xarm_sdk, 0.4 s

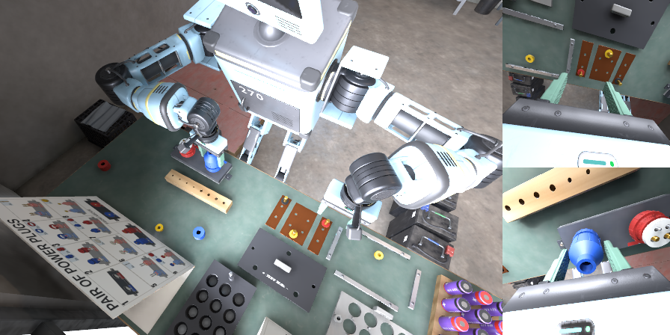R 345 -65 74, -1 0 -100, -6 -100 0, 65. L 377 360 174, -1 -1 -100, 1 -100 1, 68. Base. Camera 686 270 754, -47 -25 -85, -51 86 3
right.set_servo_cartesian([345.3, -64.7, 74.1, 179.9, 0.3, -3.5])
right.set_gripper_position(500)
left.set_servo_cartesian([377.3, 360.3, 174.1, 179.3, 0.3, 0.3])
left.set_gripper_position(524)
base.move(0.0, 0.0, 0.0)

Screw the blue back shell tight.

right.set_servo_cartesian([345.4, -64.5, 74.0, 179.9, 0.3, 45.4])
left.set_servo_cartesian([377.2, 360.2, 174.0, 179.3, 0.3, 0.3])
base.move(-0.2, 0.0, 0.0)
